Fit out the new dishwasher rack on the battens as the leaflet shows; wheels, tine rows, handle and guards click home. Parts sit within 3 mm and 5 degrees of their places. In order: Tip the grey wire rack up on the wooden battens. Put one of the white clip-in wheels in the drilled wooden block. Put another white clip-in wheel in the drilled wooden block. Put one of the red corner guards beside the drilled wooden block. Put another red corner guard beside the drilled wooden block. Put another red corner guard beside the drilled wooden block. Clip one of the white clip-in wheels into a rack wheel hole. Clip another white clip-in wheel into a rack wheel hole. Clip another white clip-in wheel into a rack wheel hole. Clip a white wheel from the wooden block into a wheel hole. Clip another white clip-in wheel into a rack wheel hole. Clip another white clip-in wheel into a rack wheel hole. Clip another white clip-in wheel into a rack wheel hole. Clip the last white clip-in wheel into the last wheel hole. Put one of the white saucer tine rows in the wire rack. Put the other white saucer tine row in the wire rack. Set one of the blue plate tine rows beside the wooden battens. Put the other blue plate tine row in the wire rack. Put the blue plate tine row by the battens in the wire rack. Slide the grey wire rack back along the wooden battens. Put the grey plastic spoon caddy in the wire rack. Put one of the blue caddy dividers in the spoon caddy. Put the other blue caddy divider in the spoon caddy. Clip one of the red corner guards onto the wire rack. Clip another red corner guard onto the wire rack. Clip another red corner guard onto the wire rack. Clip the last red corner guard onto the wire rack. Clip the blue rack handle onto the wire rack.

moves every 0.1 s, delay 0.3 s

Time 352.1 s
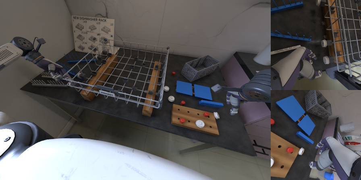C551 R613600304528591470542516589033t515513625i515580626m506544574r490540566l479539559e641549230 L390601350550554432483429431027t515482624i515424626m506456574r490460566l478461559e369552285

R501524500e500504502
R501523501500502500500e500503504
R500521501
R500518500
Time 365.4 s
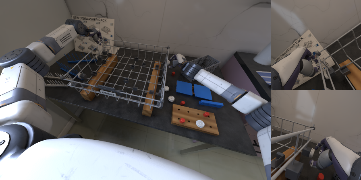C551 R565606398468577555524450583027t515518624i515576626m506544575r490540566l479539560e614575279 L431586438509595530474531409005t515468624i516439626m506456574r490460566l478461560e399554322

Rt500506500i500495500
hold
Ri500495500
Rt500504500i500495500
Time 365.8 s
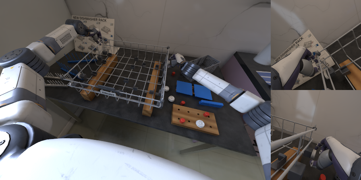C551 R564606399468577555524450583027t515518624i515576626m506544575r490540566l479539560e613576280 L431586438509595530474531409005t515468624i516439626m506456574r490460566l478461560e399554322

Rt500504500i500495500
Rt500499500i500497500
Rt500505498i500493498m500500499r500500499l500500499
Rt501512497i501487496m500500497r500500497l500500497
Rt501518496i502483495
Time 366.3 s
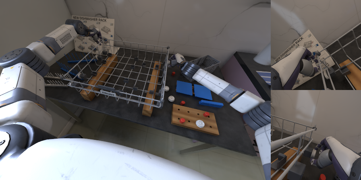C551 R564606399468577555524450583018t515524624i515569626m507544574r490540566l479539560e613576280 L431586438509595530474531409005t515468624i516439626m506456574r490460566l478461560e399554322

Rm500500497r500500497l501500497
Rm500500497r500500497l501500498
R501500499m500500497r500500497l501500498
R502500499m500500497r500500497l500500498
R504500499
R505500498i502483495m500500497r500500497l500500498
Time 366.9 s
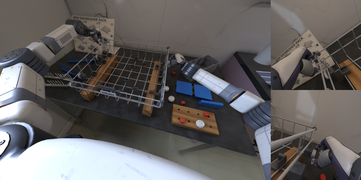C551 R564606399468577555524450583016t515525624i515568625m507544571r490540563l479539556e613576280 L431586438509595530474531409005t515468624i516439626m506456574r490460566l478461560e399554322

hold
Rm500500497r500501498l500501498
hold
Rm500501498r499501499
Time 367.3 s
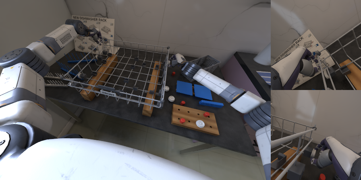C551 R564606399468577555524450583016t516525624i515568625m507544567r491540559l479539554e614576279 L431586438509595530474531409005t515468624i516439626m506456574r490460566l478461560e399554322

Rt500512497i502487497 L500499500
Rt500504499i501496499m500500501r500500499 L500496500
Rt500499500i500501500r501500500 L499491500
R502500500t500497500i500503500 L498486501
Rt500495500i500505500 L497484501
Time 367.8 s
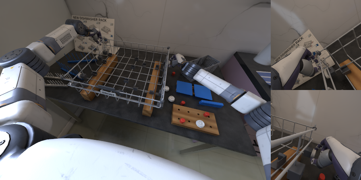C551 R564606399468577555524450583016t516525624i515568625m507545564r490541557l479540552e614576279 L431586438509595530474531409005t515468624i516439626m506456574r490460566l478461560e399554322

R500500500t499493500i500507500m500499504r499500503l500500503 L497486501
R499500499t499495500i499504500m500500506r499499504l500499503 L497490501
R500500499t499498500m500500506r499501505 L499494500
R504500498m500500505r500500505l500499505 L500498500
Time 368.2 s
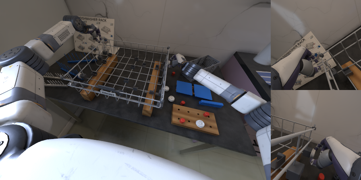C551 R565606399468577555524450583021t516522624i515572625m507544565r491541557l479540552e613576279 L430581438509595530474531409005t515468624i516439626m506456574r490460566l478461560e400552322

R510498497r500500504
R514496496i501500500r500499503
R517491494501499499500m499500501
R517489492501498499500t500496500i500505500r500500501
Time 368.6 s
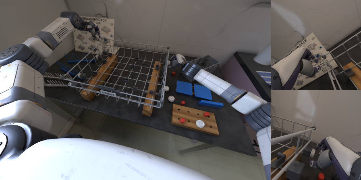C551 R565606398468577555524450583027t515517624i514576625m507544572r490541563l478539556e614576278 L429578438509595530474531409005t515468624i516439626m506456574r490460566l478461560e400551323

R514489489502495497500m500500501
R508492487504491495500
R502495485505488493500i500501500
R497498484506487492500
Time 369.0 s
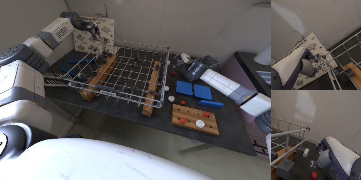C551 R571604396469577556523449583027t515517624i515576625m506543574r490540566l478539559e619573274 L429578438509595530474531409005t515468624i516439626m506456574r490460566l478461560e400551323

R495500483507486491500
R496502482507485491500
R496500483507485491500
R495500483506485491500
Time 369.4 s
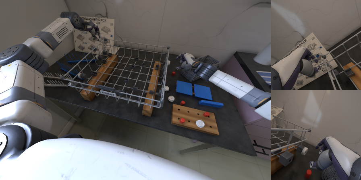C551 R573600390467576556504442581033t515514624i515580625m506543574r490540566l478539559e624569269 L429578438509595530474531409005t515468624i516439626m506456574r490460566l478461560e400551323

R495500483506485491500
R495500483506485491500
R496500483507486491500
R496499483507486492500
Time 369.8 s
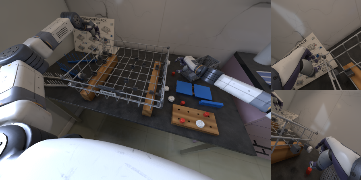C551 R571601382465575557479435573033t515514624i515580625m506543574r490540566l478539559e628566265 L429578438509595530474531409005t515468624i516439626m506456574r490460566l478461560e400551323

R496501483506485492500
R495500484506485491500
R495500483507485491500
R495499483507486491500e503496495
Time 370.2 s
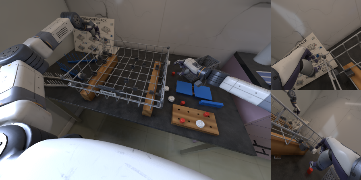C551 R569600374463574557455432559033t515514624i515580625m506543574r490540566l478539559e630562261 L429578438509595530474531409005t515468624i516439626m506456574r490460566l478461560e400551323

R496500483506486491500e502497497
R496500484506485491500e501495499
R495500484506485491500e501493499
R495500484506486492500e501494499
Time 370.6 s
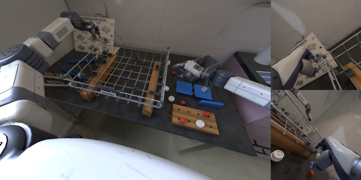C551 R568600368461573556438434542033t515514624i515580625m506543574r490540566l478539559e632559260 L429578438509595530474531409005t515468624i516439626m506456574r490460566l478461560e400551323

R495500483507485491500e501493499
R496499483507485491500
R496499483506486491500
R495499483506486491500
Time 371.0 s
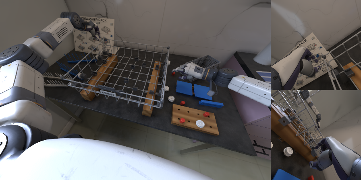C551 R565600360458573554421442518033t515514624i515580625m506543574r490540566l478539559e632557259 L429578438509595530474531409005t515468624i516439626m506456574r490460566l478461560e400551323

R495500483506485491500
R495500484506485491500
R495500484507485491500
R495500483507486492500
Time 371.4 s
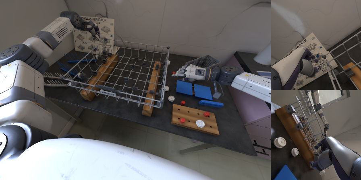C551 R563600352457573553412453494033t515514624i515580625m506543574r490540566l478539559e633553258 L429578438509595530474531409005t515468624i516439626m506456574r490460566l478461560e400551323

R496499483506486492500
R496499483506485491500
R495500484506485491500
R495500484507486491500
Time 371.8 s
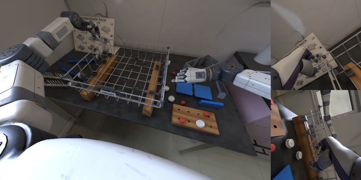C551 R561600345455574551411466470033t515514624i515580625m506543574r490540566l478539559e633550258 L429578438509595530474531409005t515468624i516439626m506456574r490460566l478461560e400551323

R495499484507486491500
R495500483506486491500
R495503485505487492500
R496506488505489493500
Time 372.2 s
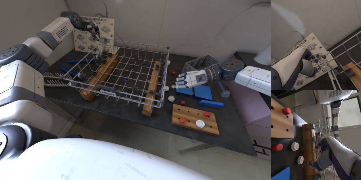C551 R559600338455575548416482449033t515514624i515580625m506543574r490540566l478539559e633547258 L429578438509595530474531409005t515468624i516439626m506456574r490460566l478461560e400551323

R498511491503492495500
R499515495502496497500e498500504
R499515498501498499500
R499510500
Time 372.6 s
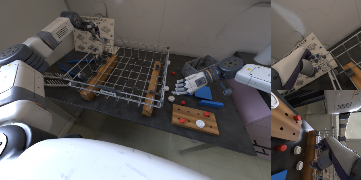C551 R557601331455576546426497433033t515514624i515580625m506543574r490540566l478539559e632545259 L429578438509595530474531409005t515468624i516439626m506456574r490460566l478461560e400551323

R500506500
hold
hold
hold
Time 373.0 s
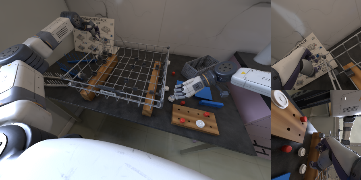C551 R557606330455576546429500430033t515514624i515580625m506543574r490540566l478539559e632546260 L429578438509595530474531409005t515468624i516439626m506456574r490460566l478461560e400551323

hold
R500505500
R500511500
R500518500
R500522500
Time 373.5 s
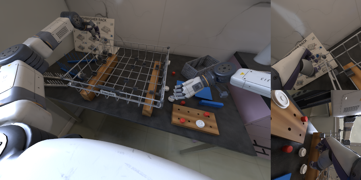C551 R557607330455576546429500430033t515514624i515580625m506543574r490540566l478539559e632546260 L429578438509595530474531409005t515468624i516439626m506456574r490460566l478461560e400551323

R500522500499500500500
R500519500
R500513500
R500509500
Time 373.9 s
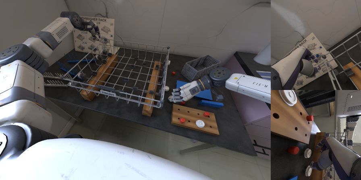C551 R557615330455576546429500430033t515514624i515580625m506543574r490540566l478539559e631549261 L429578438509595530474531409005t515468624i516439626m506456574r490460566l478461560e400551323

hold
hold
R500500500t500505500i500495500
hold
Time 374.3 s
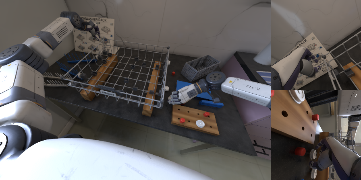C551 R557620330455577545429499430033t515514624i515580625m506543574r490540566l478539559e631552262 L429578438509595530474531409005t515468624i516439626m506456574r490460566l478461560e400551323

Rt500505500i500495500
Rt500504500i500495500
Rt500504500i500495500
Rt500504500i500495500
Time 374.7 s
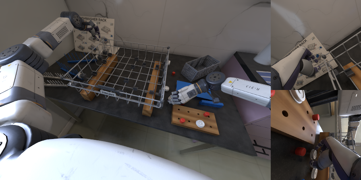C551 R557621330455577545429500430027t515518624i515576625m506543574r490540566l478539559e631552262 L429578438509595530474531409005t515468624i516439626m506456574r490460566l478461560e400551323

Rt500504500i500495500
Rt500504500i500495500
Rt500504500i500494500
Rt500503499i500496499
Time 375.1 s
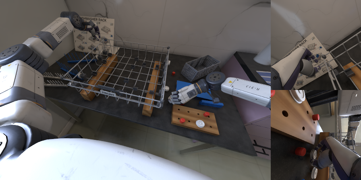C551 R557621330455577545429500430020t515522624i515571625m506543574r490540566l478539559e631552262 L429578438509595530474531409005t515468624i516439626m506456574r490460566l478461560e400551323

Rt500508498i501491498m500500498r500500498l501500499
Rt501514496i502487496m500500497r500500497l501501497
Rt501515496i502486496m500500497
Rt501515497i502485496m500500497r500500497l501500497
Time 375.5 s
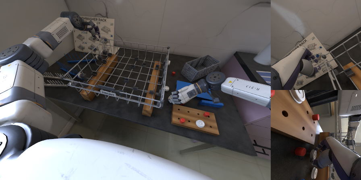C551 R557621330455577545429500430018t515523625i515568626m507543574r490540566l478539559e631552262 L429578438509595530474531409005t515468624i516439626m506456574r490460566l478461560e400551323

Rm500500497r500500497l500500498
Rm500500497l500500498
Rm500500497r500500497l500500498
L499500499
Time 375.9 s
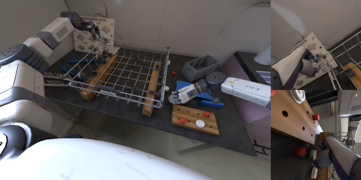C551 R557621330455577545429500430016t515524624i515567625m507543571r490540563l479540556e631552262 L429578438509595530474531409005t515468624i516439626m506456574r490460566l478461560e400551323

R500497500m500500497r500501497l500501498 L498499495498500501500
R500492500 L497498489495500502500
R500483500m500500497l500501498 L496496479490500503500
R500476501500501500500m500501498r500501499l500501499 L494495471487500504500
R500475503498503502500 L493495468486500504500
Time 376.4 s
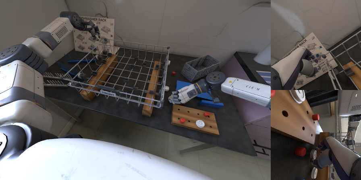C551 R557620330455577545429500430016t515524624i515567625m507544567r490540559l479540553e631552262 L429578437508595529474530408005t515468624i516439626m506456574r490460566l478461560e399551322

R501479505495506503500 L493498469486500504500
R503487508491509505500m500501499r499501499 L495505476488499503500e494493495
R503494511489512506500 L499512484492500502500
R503499512489513507500 L501518492496500501500
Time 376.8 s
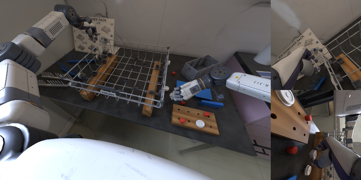C551 R557613330455577546428499430016t515524624i515567625m507544564r490541557l478541551e631549261 L427577428504599515473516405005t515468624i516439626m506456574r490460566l478461560e396548319

R503499512489513507500 L501521497
R503499511488513507500e498501503 L501517499
R503499512489513507500 L502510500
R504500512489513507500 L501505500
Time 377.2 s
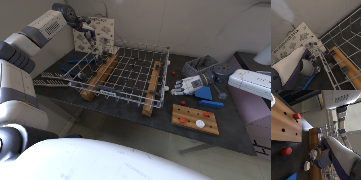C551 R558608334455579541418482445017t515524624i515567625m507545563r490542556l478542551e631549261 L425581418500600501473501404005t515468624i516439626m506456574r490460566l478461560e393547317

R504500511488513507500
R504499512488514507500
R503499512489514507500
R503500512489513507500
